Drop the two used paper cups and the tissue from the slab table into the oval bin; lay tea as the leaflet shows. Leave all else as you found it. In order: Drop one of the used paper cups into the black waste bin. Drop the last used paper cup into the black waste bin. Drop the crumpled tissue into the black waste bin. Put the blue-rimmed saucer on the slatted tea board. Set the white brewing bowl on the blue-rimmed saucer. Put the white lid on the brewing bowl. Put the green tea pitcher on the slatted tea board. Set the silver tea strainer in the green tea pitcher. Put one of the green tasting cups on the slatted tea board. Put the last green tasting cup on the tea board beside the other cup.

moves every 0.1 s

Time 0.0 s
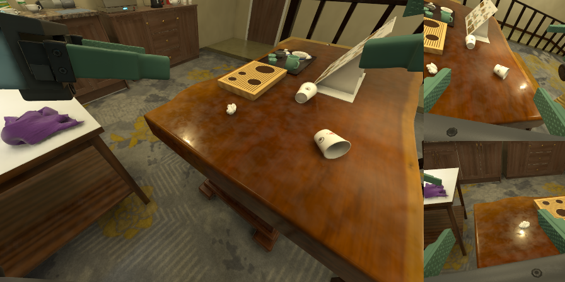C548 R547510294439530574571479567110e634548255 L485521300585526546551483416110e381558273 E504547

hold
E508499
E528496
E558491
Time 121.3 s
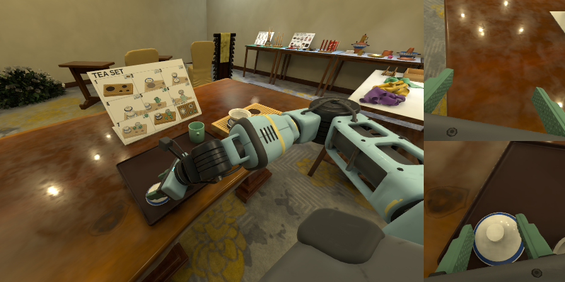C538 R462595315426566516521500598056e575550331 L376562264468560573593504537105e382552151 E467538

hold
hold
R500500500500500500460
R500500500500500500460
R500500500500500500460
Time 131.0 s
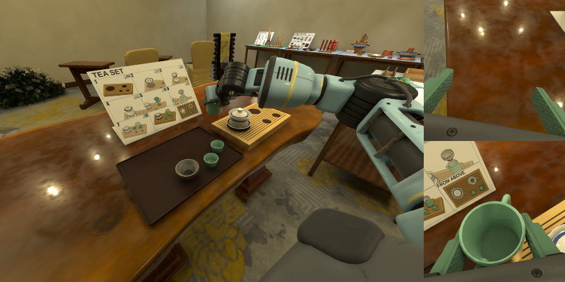C538 R506566400474561575595500533065e590537327 L376562264468560573593504537105e382552151 E467538

R539486525501518500500e502495499
R539487525501518500500e500495499
R538487524500518500500e498496500
R538487524500518500500e495496501
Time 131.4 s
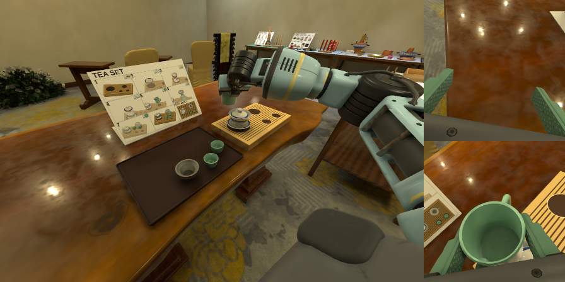C538 R524560411495561579600500506065e590535327 L376562264468560573593504537105e382552151 E467538

R539488524500518500500e494495501
R539492524500518500500e491495502
R538503524501517500500
R537516523501516499500
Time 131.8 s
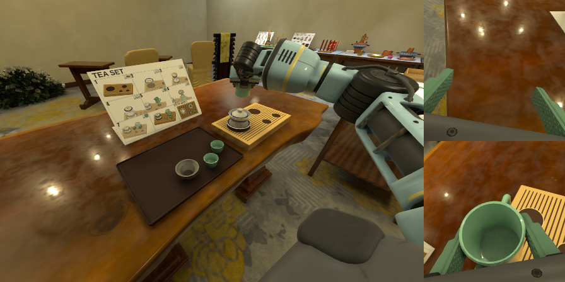C538 R541558422517561578598500479065e587534327 L376562264468560573593504537105e382552151 E467538

R531530519500514499500
R523538514500510500500
R515537509501506500500
R510528505501503500500
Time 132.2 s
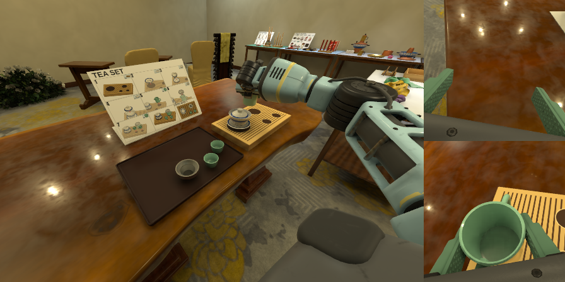C538 R552573429529561574593500463065e584540329 L376562264468560573593504537105e382552151 E467538

R504515502500501500500
hold
hold
hold
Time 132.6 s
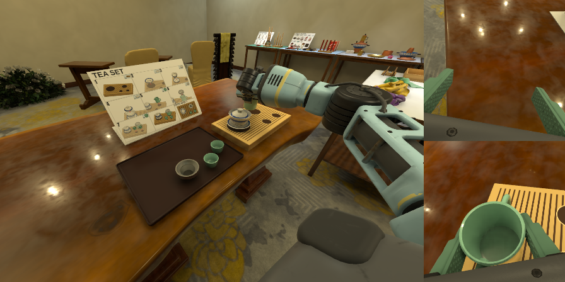C538 R553577430530561574593500462065e584542329 L376562264468560573593504537105e382552151 E467538

hold
hold
R508502506
R516506513
R519512516
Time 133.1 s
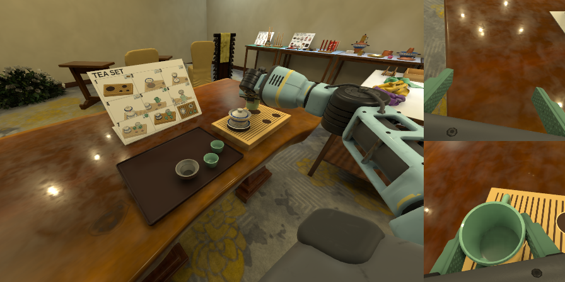C538 R557579433530561574593500462065e584543329 L376562264468560573593504537105e382552151 E467538

R517516516500499500500
R511517510
R504515504500500500521
R500509501
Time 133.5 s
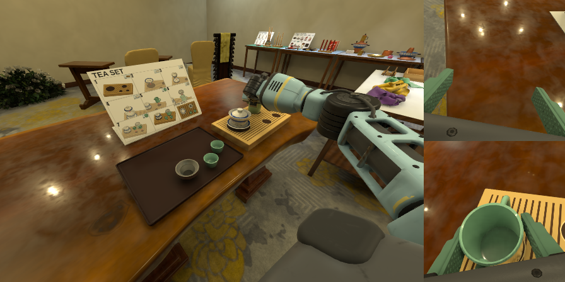C538 R561585437530561574593500463076e582546329 L376562264468560573593504537105e382552151 E467538

hold
hold
hold
hold
R498492492
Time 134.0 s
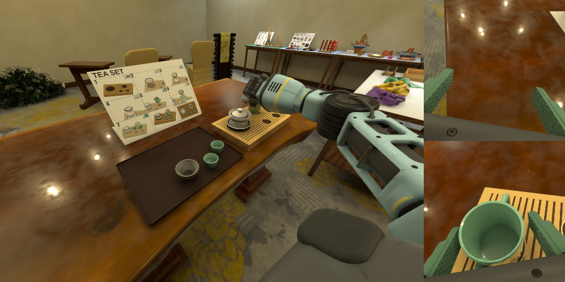C538 R561586437530561574593500463086e582546329 L376562264468560573593504537105e382552151 E467538

R495482485e515488496
R492470480e517482494
R489464477500498500514
R484470471499493500500
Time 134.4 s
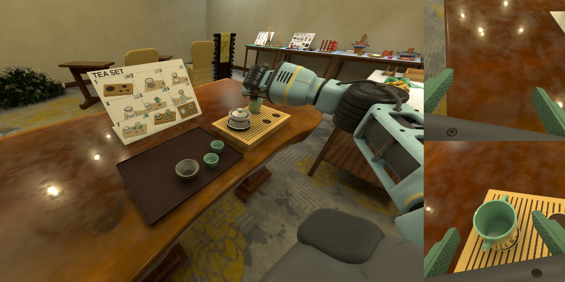C538 R557572427528560575594500465100e590540327 L376562264468560573593504537105e382552151 E467538

R478482466498487500500
R475492464498483500500
R474499464498481499500
R474502465498481499500
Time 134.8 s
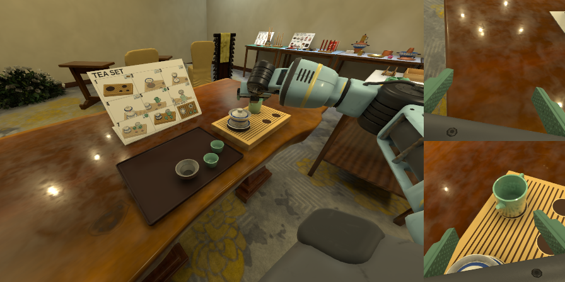C538 R546569411509562578600498490100e601539323 L376562264468560573593504537105e382552151 E467538

R473502465498481500500
R473502464498481500500e518500491
R473502463499481499500e515499492
R473502463498481499500e513500492
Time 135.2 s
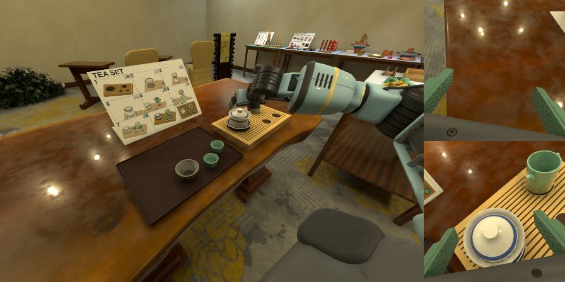C538 R534570395487563576598497519100e609539319 L376562264468560573593504537105e382552151 E467538

R474502463498481500500
R474501463498481500500
R474502463498481499500
R474501463498481499500
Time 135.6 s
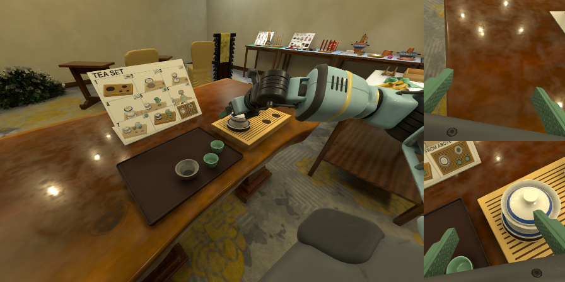C538 R523570379467565568589497546100e613541316 L376562264468560573593504537105e382552151 E467538

R474501463498481500500
R475501462498481500500e503498498
R475501462498481499500e501496499 Le500498500
R475501462498481499500e499497500
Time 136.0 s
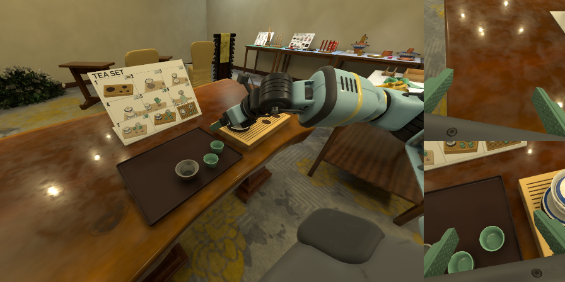C538 R512571362450567554572498570100e614540315 L376562264468560573593504537105e382551151 E467538

R474502461498481500500
R474502460499481500500
R475504459499481499500
R474510457498481499500
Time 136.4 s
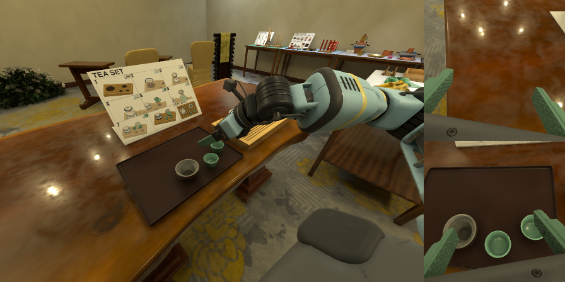C538 R501572344437569536549498587100e612540317 L376562264468560573593504537105e382551151 E467538

R473515457498483500500e486499509
R478516464499487500500e487499508
R485514474499491500500e490500506
R492508486499495500500e494500504
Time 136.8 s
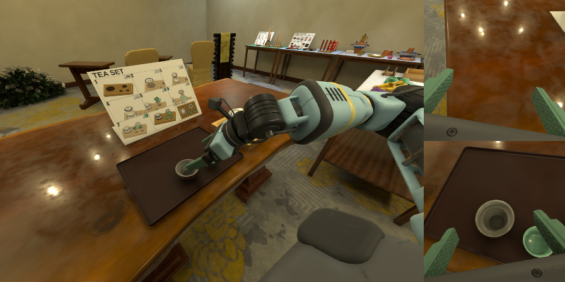C538 R492578330432569523532500595100e607540320 L376562264468560573593504537105e382551151 E467538

Re496501501
R500500500
hold
R500502501
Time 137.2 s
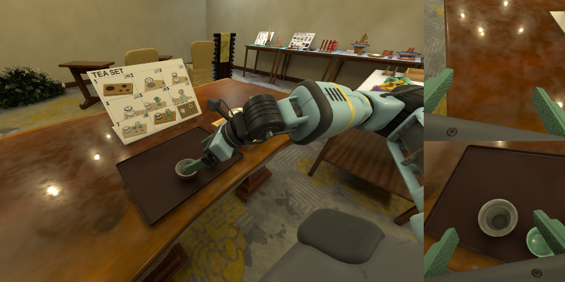C538 R492578329432569523532500595100e606539320 L376562264468560573593504537105e382551151 E467538

R495509502
R490518504
R486525506
R485528507500501499500
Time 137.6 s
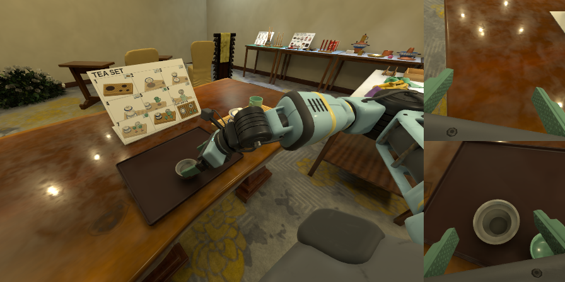C538 R487587331432570523532500595100e602542323 L376562264468560573593504537105e382551151 E467538

R486525505
R487521504e485507506
R489516504e488504505 Le500501500
R492513503e490502504
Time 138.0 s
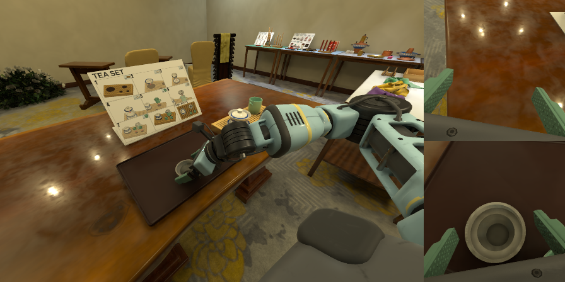C538 R482596333433570523532500595100e595545326 L376562264468560573593504537105e382551151 E467538

R496507502e495503502
R498500501
hold
R500500500500500500460
